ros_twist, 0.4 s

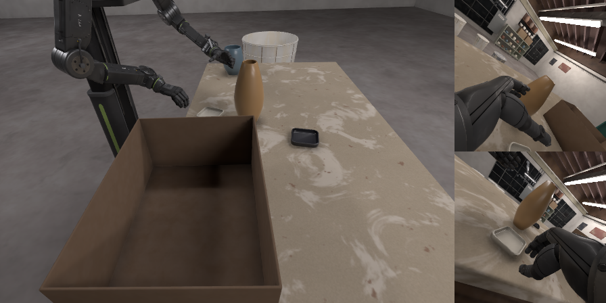R 256 -77 71, 37 -1 -93, 91 -22 36, 23, tips 13 22 105, 18 57 106, 3 57 105, -10 58 102, -23 59 92. L 421 73 215, -11 -99 -9, -99 11 2, 81, tips 13 10 103, 18 -89 104, 3 -89 105, -11 -90 102, -24 -88 86. Camera 543 -1051 572, -8 78 -62, 100 7 -4

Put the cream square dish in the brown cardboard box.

right_twist: {linear: {x: 0.093, y: 0.052, z: -0.024}, angular: {x: -0.02, y: -0.01, z: 0.00}}
right_gripper: {position: 0.023}
right_thumb: {thumb_x: 0.000, thumb_y: 0.000, thumb_z: 0.000}
right_index: {index_x: 0.000, index_y: 0.000, index_z: 0.000}
right_middle: {middle_x: 0.000, middle_y: 0.000, middle_z: 0.000}
right_ring: {ring_x: 0.000, ring_y: 0.000, ring_z: 0.000}
right_little: {little_x: 0.000, little_y: 0.000, little_z: 0.000}
left_twist: {linear: {x: 0.000, y: 0.000, z: 0.000}, angular: {x: 0.00, y: 0.00, z: 0.00}}
left_gripper: {position: 0.081}
left_thumb: {thumb_x: 0.000, thumb_y: 0.000, thumb_z: 0.000}
left_index: {index_x: 0.000, index_y: 0.000, index_z: 0.000}
left_middle: {middle_x: 0.000, middle_y: 0.000, middle_z: 0.000}
left_ring: {ring_x: 0.000, ring_y: 0.000, ring_z: 0.000}
left_little: {little_x: 0.000, little_y: 0.000, little_z: 0.000}
